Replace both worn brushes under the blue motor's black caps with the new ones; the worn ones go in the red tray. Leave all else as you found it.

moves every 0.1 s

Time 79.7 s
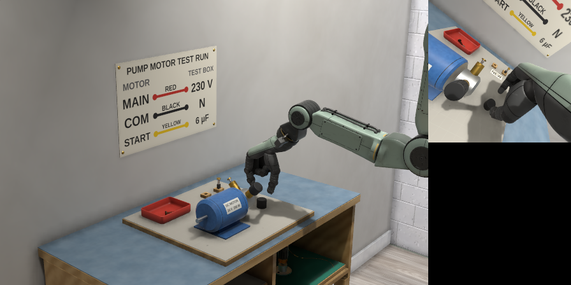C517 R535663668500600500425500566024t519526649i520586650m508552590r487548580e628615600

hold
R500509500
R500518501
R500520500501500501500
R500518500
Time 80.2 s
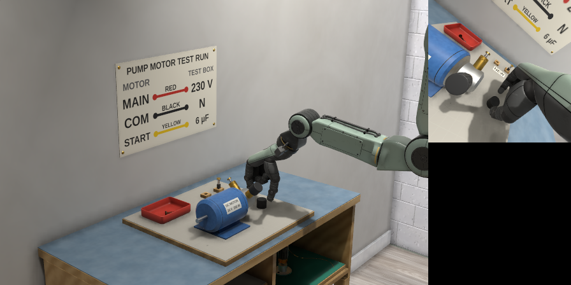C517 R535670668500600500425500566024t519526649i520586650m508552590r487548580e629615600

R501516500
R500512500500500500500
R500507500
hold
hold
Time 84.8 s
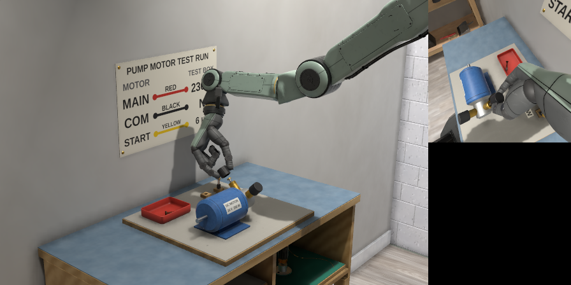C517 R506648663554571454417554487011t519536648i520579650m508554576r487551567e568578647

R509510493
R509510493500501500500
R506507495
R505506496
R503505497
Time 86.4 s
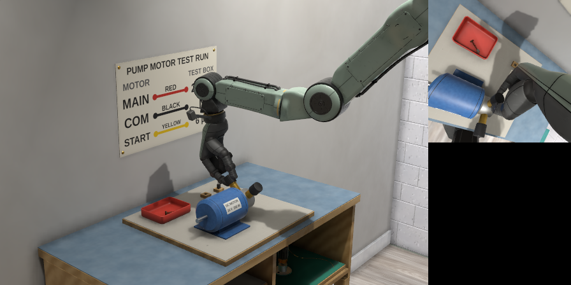C517 R510653660553571453465568564011t519535649i521577649m509554576r487551567e571590631

R501502499523529479500
R501501499520525482500
R501501499512515489500
R501501499505505496500
R501501500
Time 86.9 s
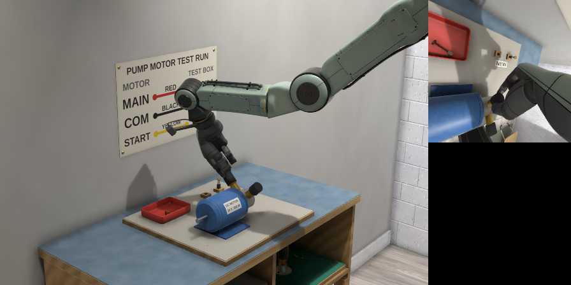C517 R510653660553571454501554584011t519536649i521578649m509554576r487551567e562582628

hold
Rt501515496i502486496m500500501r500500501
Rt500501499i501499499m500500502r500499502
Rt500495500i501505500m500500503r500499503
Rt496497500i505504500m500500503
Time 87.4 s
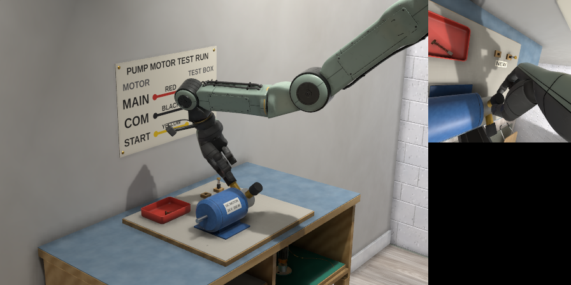C517 R510653660553571454501554584016t518533649i522580649m508554578r487550570e562582628

Rt489501500i511500500m500500503r500500502
Rt484506500i515494500r500500502
Rt485509500i513492500m500500502
Rt494510500i505491500r500500502
Rt505512499i497489498m500500502
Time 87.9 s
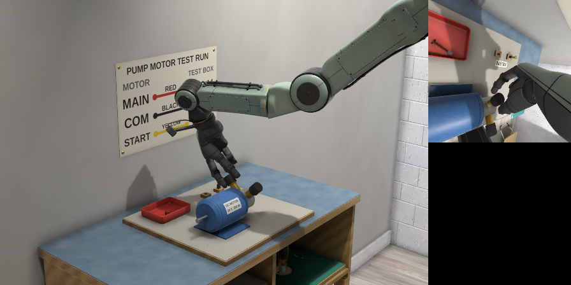C517 R511653660553571454501554584002t501542649i538572649m508554581r487550572e562583628

Rt512515499i492485496
Rt514509500i493489497
Rt514509499r500499501
Rt514509499i494490496
Rt514510498i494489495m500500501
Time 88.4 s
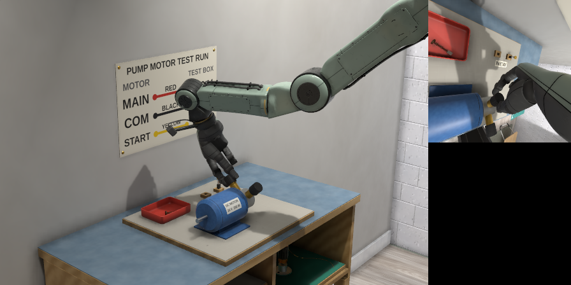C517 R511653660553571454501554584003t506541649i534572650m508554583r487549574e562583628

Rt514512497i493489495
Rt515513496i493488495
Rt515514495i494488494
Rt514516495i495487495
Rt512517495
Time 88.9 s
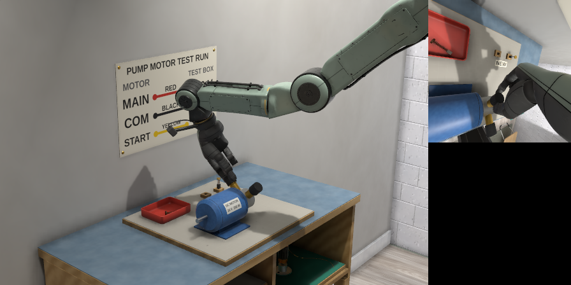C517 R511653660553571454501554584010t515536649i523576649m508554583r487549574e562583628

Rt505500500i496501500
Rt503498499i498503500r500500501
Rt502496499i499505500
Rt499498500i502504500
Rt492500500i508501500
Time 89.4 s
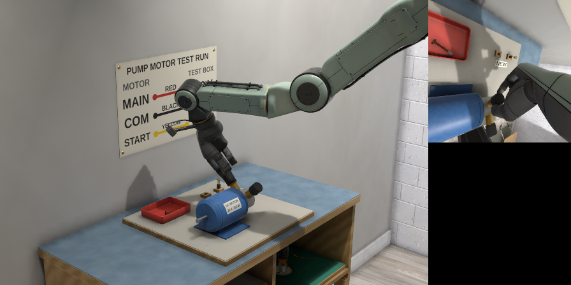C517 R510653660553571454501554584017t518532649i521582649m508554583r487549575e562583628

Rt485505500i514496500
Rt484509500i515491500
Rt490510500i509491500
Rt501511499i500490498
Rt510514498i494487496
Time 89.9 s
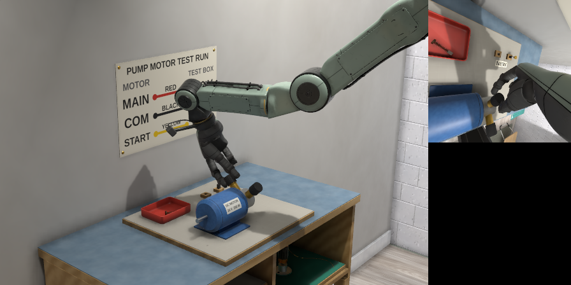C517 R511653660553571454501554584000t501543649i537570649m508554583r487549575e562582628

Rt513515498i492485495
R500500500t514508500i494489497
Rt514508499i494490496
Rt515509498i494489495
Rt514511497i493489495
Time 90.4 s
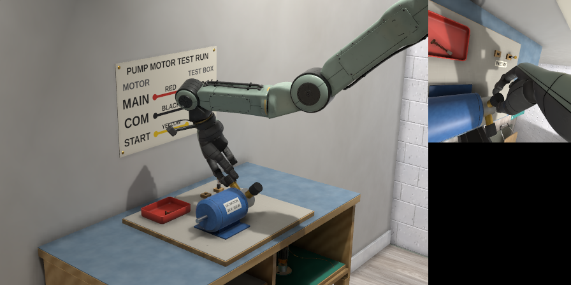C517 R511653660553571454501554584004t507540649i533572649m508554583r487549575e562583628

Rt514512497i493489495
Rt515514496i494488495
Rt514515495i494487495
Rt514516495
Ri498486495
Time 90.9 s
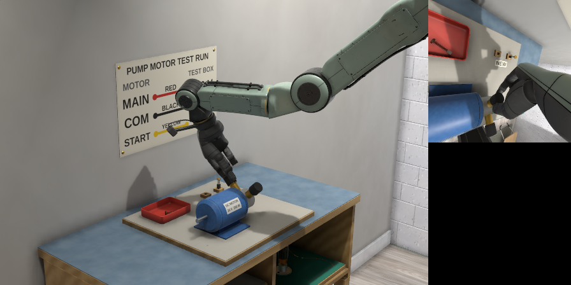C517 R511653660553571454501554584011t516535649i523576649m508554583r487549575e562583628

Rt503499499i498502500
Rt501496499i499505500
Ri500505500
Rt495499500i505503500
Rt488503500i512498500
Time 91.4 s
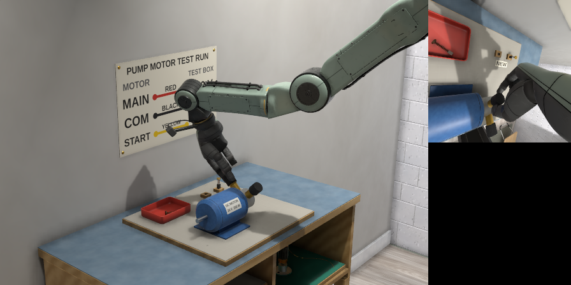C517 R510654660553571454501554584017t515532649i524582649m508554583r487549575e562583628

R501500500t484508500i516493500
Rt487509500i513491500
Rt496510500i504491499
Rt507513499i496488497
Rt513515498i492485495
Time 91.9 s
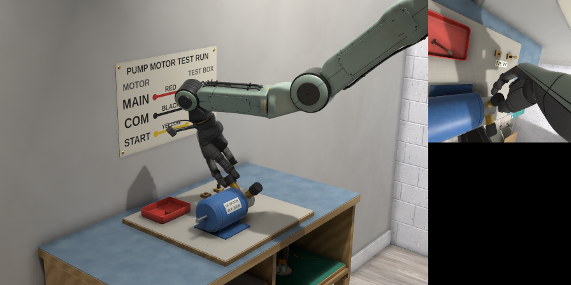C517 R511654660553571454501554584000t502544649i538570649m508554583r487549575e562583628

Rt514509500i493489497
Rt514508500
Rt514509499i493490496
Rt514510498i493489495
Rt514512496i493489494
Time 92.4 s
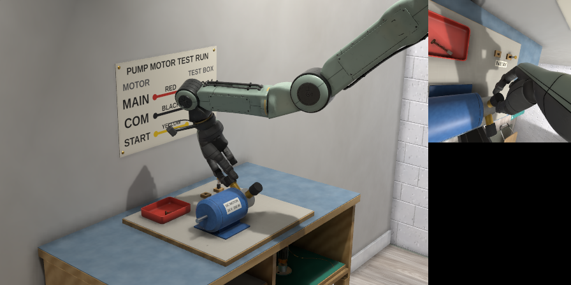C517 R511653660553571454501554584005t507540650i532573650m508554583r487549575e562583628

Rt514513495i493488494
Rt514515495i494487495
Rt513516495i495486495
hold
Rt503500499i497502500
